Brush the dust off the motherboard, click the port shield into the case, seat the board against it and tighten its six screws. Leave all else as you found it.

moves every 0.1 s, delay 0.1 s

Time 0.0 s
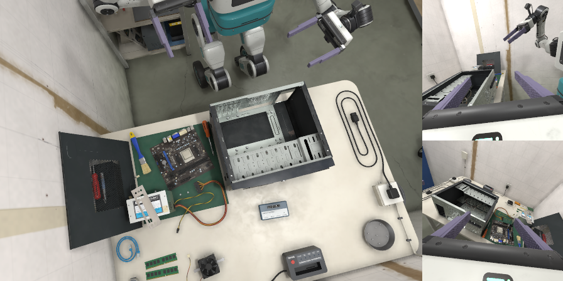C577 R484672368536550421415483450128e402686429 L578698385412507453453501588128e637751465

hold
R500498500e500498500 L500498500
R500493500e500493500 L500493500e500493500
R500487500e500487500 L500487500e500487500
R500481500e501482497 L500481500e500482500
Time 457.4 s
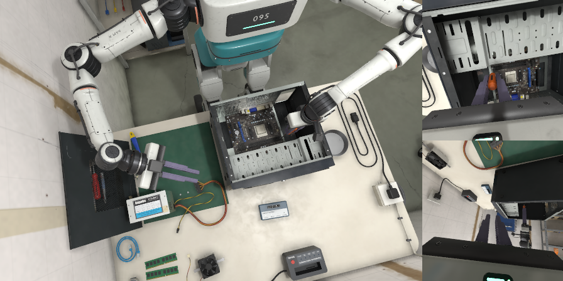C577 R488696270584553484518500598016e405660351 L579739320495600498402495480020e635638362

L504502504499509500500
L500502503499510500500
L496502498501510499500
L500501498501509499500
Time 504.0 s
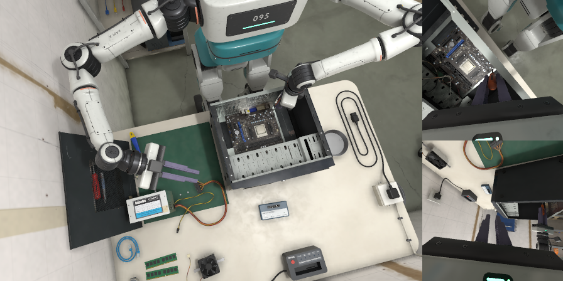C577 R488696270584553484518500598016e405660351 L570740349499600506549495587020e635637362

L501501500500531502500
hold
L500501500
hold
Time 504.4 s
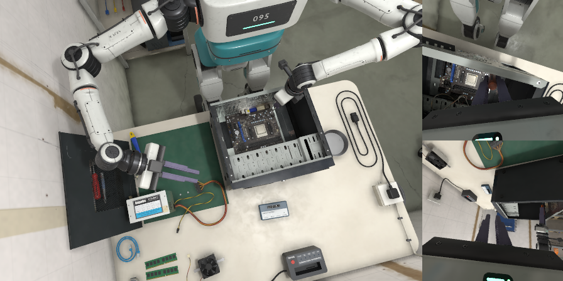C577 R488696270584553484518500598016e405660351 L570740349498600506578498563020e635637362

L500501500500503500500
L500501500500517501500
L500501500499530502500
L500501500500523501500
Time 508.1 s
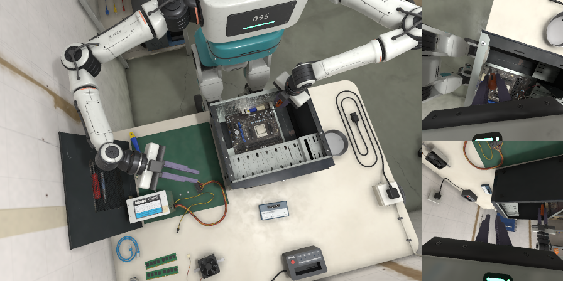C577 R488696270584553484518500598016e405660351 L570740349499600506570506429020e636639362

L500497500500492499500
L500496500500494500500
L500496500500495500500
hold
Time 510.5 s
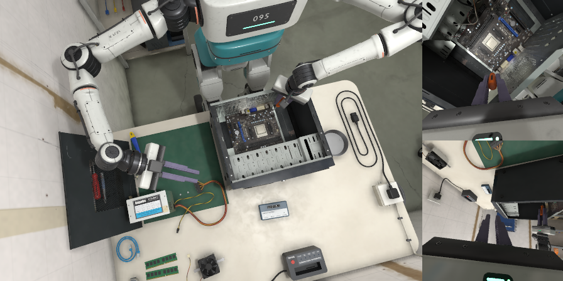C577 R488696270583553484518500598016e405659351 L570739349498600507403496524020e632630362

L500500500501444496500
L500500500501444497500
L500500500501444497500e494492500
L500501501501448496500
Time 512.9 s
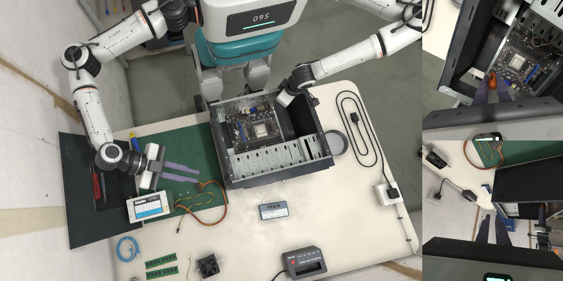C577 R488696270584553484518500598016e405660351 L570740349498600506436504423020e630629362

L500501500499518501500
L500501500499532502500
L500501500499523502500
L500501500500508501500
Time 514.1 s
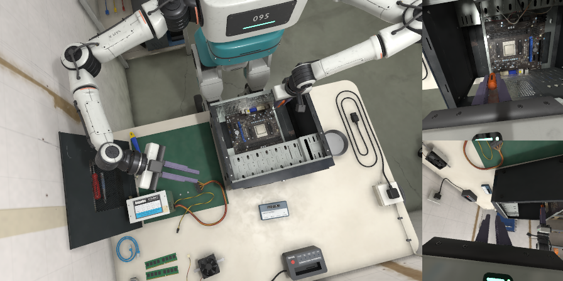C577 R488696270584553484518500598016e405660351 L570740350498600506403500475020e632632362

hold
L500501500500518501500e498499499
L500501500500532502500
L500501500500523502500
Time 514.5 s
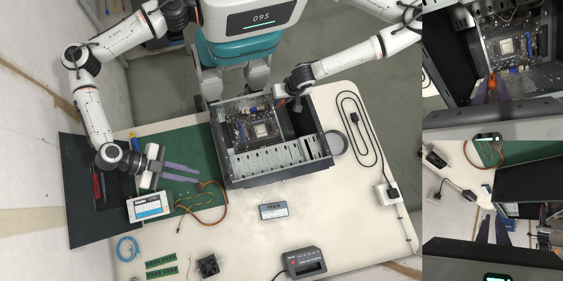C577 R488696270584553484518500598016e405660351 L570740349499600506400499499020e632632362

L500501500500508501500
hold
hold
L500501500499518501500
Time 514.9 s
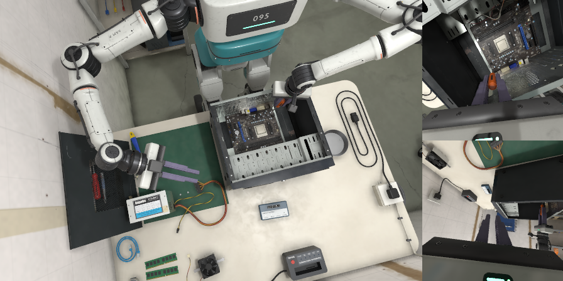C577 R488696270584553484518500598016e405660351 L570740349498600506400498506020e632632362

L500501500499532502500
L501501500500523502500
L501501500500508501500
hold
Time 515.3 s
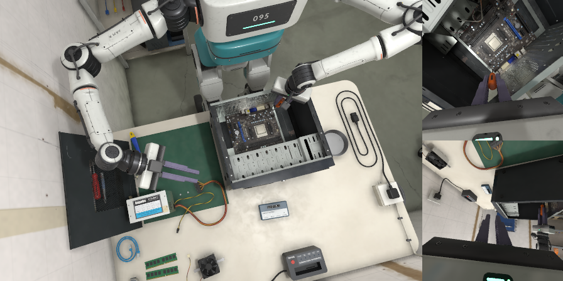C577 R488696270584553484518500598016e405660351 L570740349498600506407496537020e633633362

hold
L500501500500518501500
L500501500500532502500e499501499
L500501500500523501500
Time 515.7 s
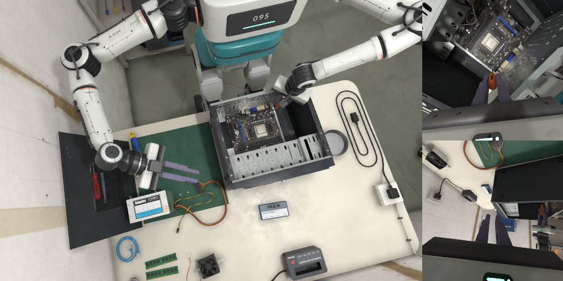C577 R488696270584553484518500598016e405659351 L570740349498600506421495561020e633634362

L500501500500508500500
hold
hold
L500501500500518501500
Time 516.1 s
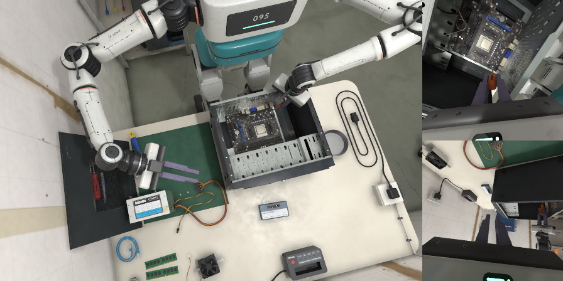C577 R488696270584553484518500598016e405659351 L570740349498600506423495564020e633633362

L500501500499532502500
L500501500499523501500
L500501500500508501500
L500501500500502500500
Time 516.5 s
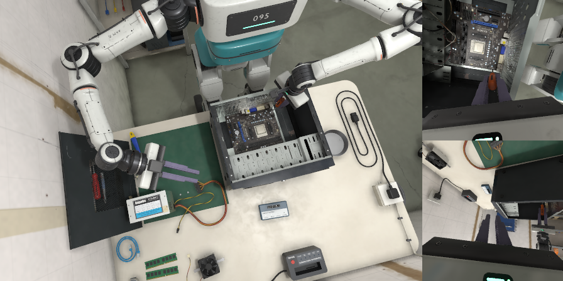C577 R488696270584553484518500598016e405659351 L570740349498600506446494584020e634635362

hold
L500501500500503500500
L500501500500517501500
L500501500500530502500
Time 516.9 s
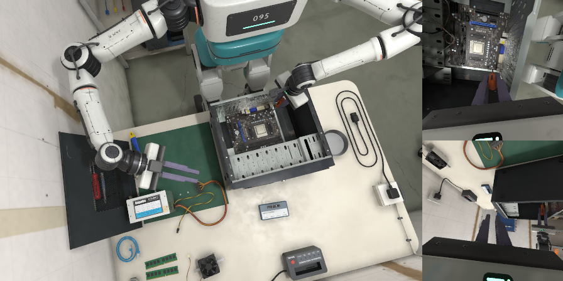C577 R488696270584553484518500598016e405659351 L570740349499600506456494590020e634635362

L500501500500523502500
hold
L500501500500501500500
hold
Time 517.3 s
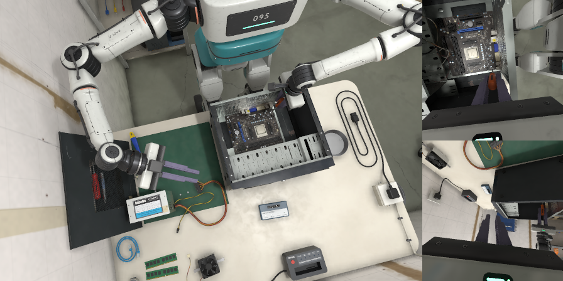C577 R488696270584553484518500598016e405659351 L570740349498600506475494597020e634636362

L500501500500503500500
L500501500500518501500e500499500
L501501500499530502500
L501501500500522501500
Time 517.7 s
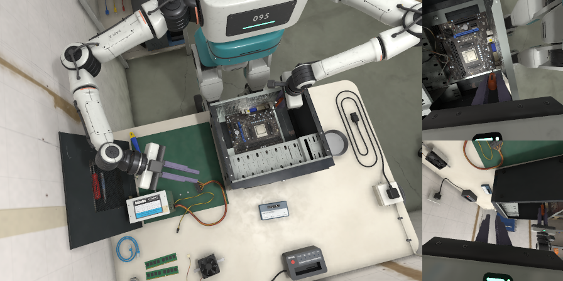C577 R488696270584553484518500598016e405660351 L570740349498600506499494600020e634636362

L500501500500508500500
L500501500500502500500
hold
hold
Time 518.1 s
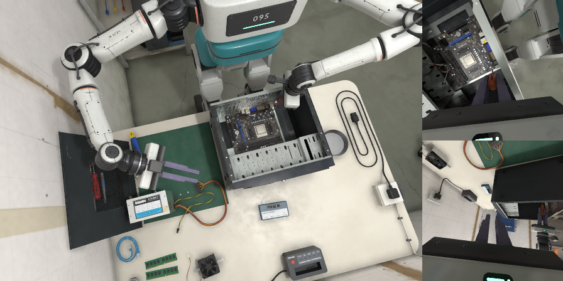C577 R488696270584553484518500598016e405660351 L570740349498600506507494600020e634636362

L500501500500517501500
L500501500500532502500e501500500
L500501500500524501500
hold
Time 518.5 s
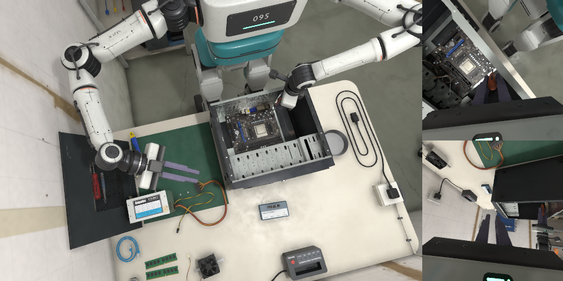C577 R488696270584553484518500598016e405660351 L570740349499600506536495593020e634636362

hold
L501501500
L501501500500503501500
L501501500500518501500
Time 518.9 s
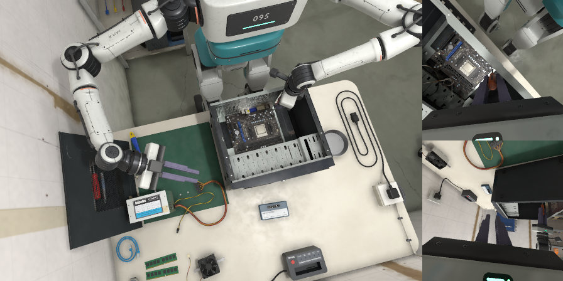C577 R488696270584553484518500598016e405660351 L570740349498600506538495592020e635636362

L500501500499530501500
L500501500499522501500
L501501500500509501500
hold
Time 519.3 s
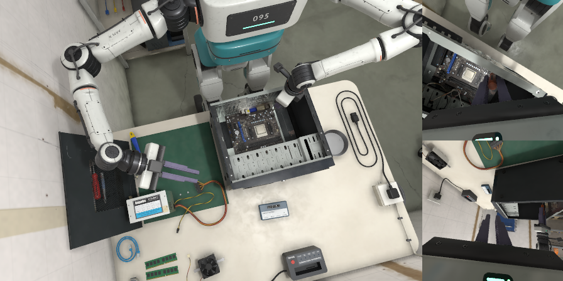C577 R488696270584553484518500598016e405660351 L570740349498600506563496578020e635637362

hold
L500501500500509500500
L500501500500516500500
L500501500500512500500
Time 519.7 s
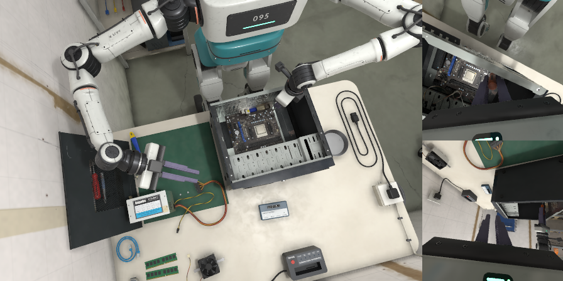C577 R488696270584553484518500598016e405660351 L570740349499600506571497571020e635637362

hold
hold
L501501500500510501500
L501501500500517501500
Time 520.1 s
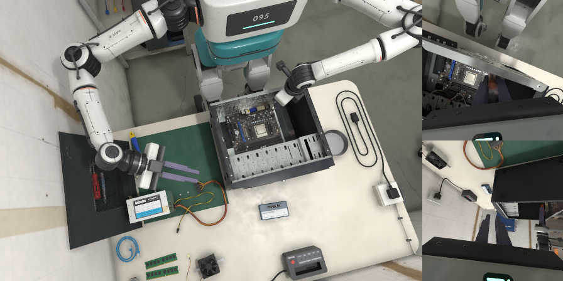C577 R488696270584553484518500598016e405660351 L570740349499600506576497566020e635638362

L500501500500513501500e500498500
hold
hold
L501501499500492500500
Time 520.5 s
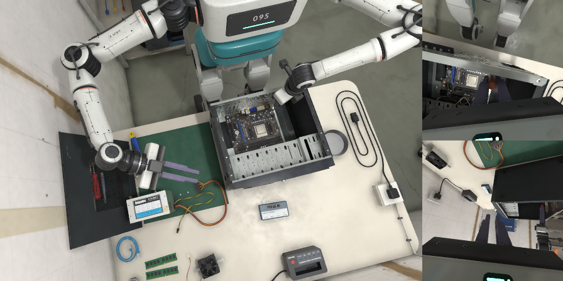C577 R488696270584553484518500598016e405660351 L570740349499600506581498559020e635637362

L501500499500483499500
L500499499500485499500
L500497499500492499500
L500495499500496499500
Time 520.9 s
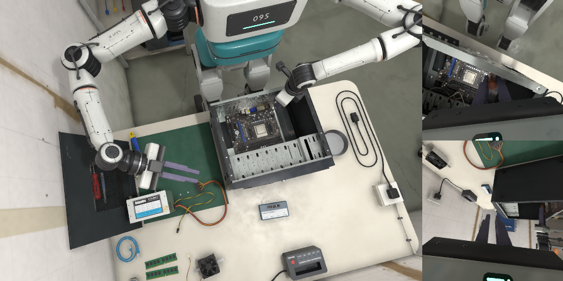C577 R488696270584553485518500598016e405660351 L570740349498600506567497574020e635637362

L500494500500497499500
L499494500
hold
hold
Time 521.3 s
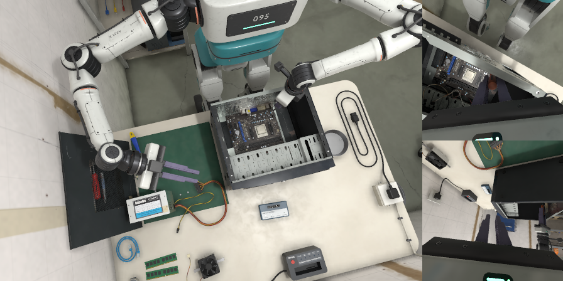C577 R488696270583553485518500598016e405660351 L570739349499600506564496577020e635636362

hold
L499497500501496501500
L500497500501492501500
L499496501500494501500
L499496501500498500500
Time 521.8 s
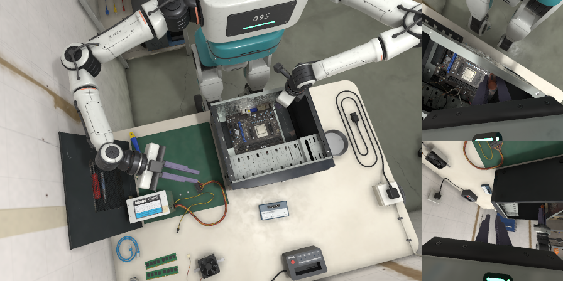C577 R488696270583553485518500598016e405660351 L570739349499600506558496581020e635636362

hold
hold
L499497500501495501500
L499497500501491500500
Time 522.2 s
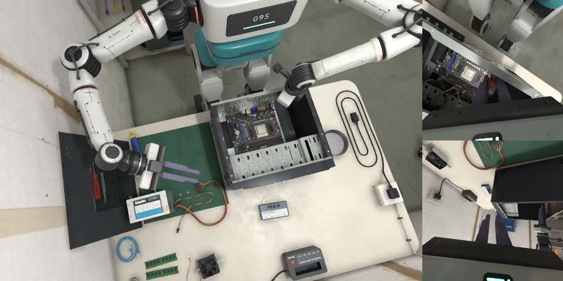C577 R488696270583553485518500598016e405660351 L570739349499600506557496582020e635636362

L499496501500494500500
hold
hold
L501501500
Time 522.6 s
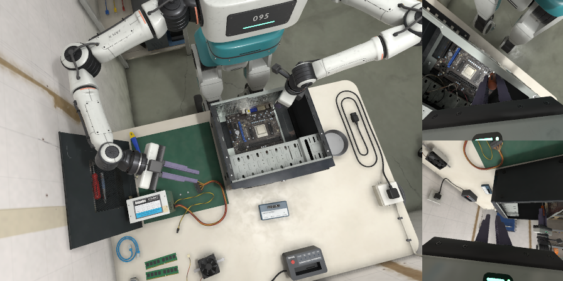C577 R488696270584553484518500598016e405660351 L570738349499600506551496586020e635636363

hold
hold
L500486499501478499500e501487505
L499473498501456498500
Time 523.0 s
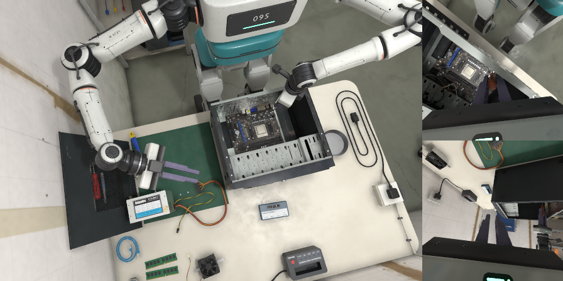C577 R488696270584553485518500598016e405660351 L570738349499600506547495588020e635634363

L493474497501449497500
L486483497502449496500e485484496
L477492494503449496500e475487488
L470497493504449497500e469491484
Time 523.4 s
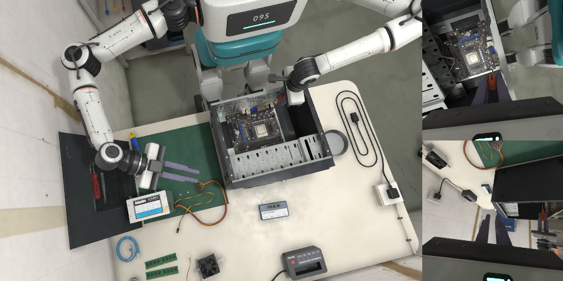C577 R488696270583553484518500598016e405660351 L566728348499600507472493596020e629627362

L467500494504449497500e467492484
L467501493503449496500
L468501493503449495500
L468500493504449495500
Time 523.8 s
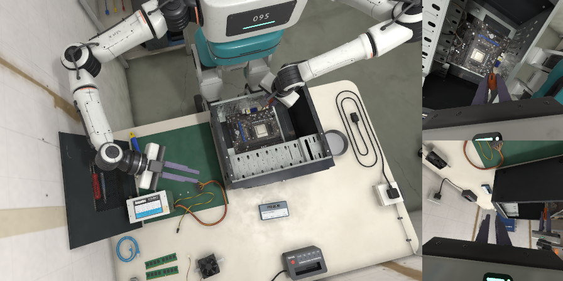C577 R488696270583553484518500598016e405660351 L551728345498599512412492547020e614624355

L468500493504449494500
L468500493504449494500
L470501494503449493500e463491498
L474503495503449493500e464491500
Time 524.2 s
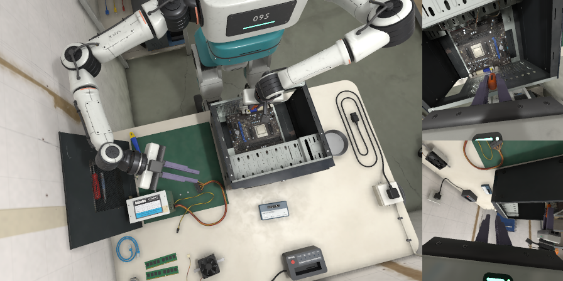C577 R488696270583553484518500598016e405660351 L537728342496599516404501472020e598621352

L483507498503449492500
L493510500503450492500
L499512502502450492500e487498501
L500513502501453492500e489499501
